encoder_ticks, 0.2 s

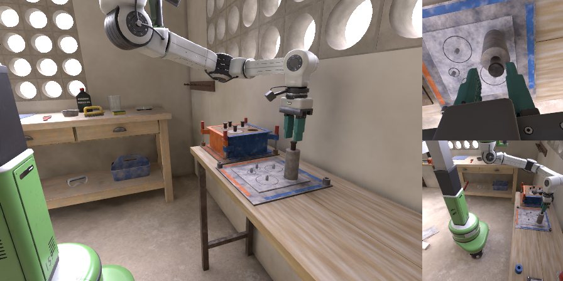R joints -22 73 89 87 -73 -90 -64, 790 -210 156, 0 0 -100, -1 -100 0, 34. Torso joints 495. Base. Camera 304 -742 335, 34 90 -27, 93 -36 -3
1797,2880,3056,3034,1216,1019,1322,34,495,0,0,2048

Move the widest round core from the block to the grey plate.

1731,2893,3055,3091,1201,1001,1332,34,495,0,0,2048
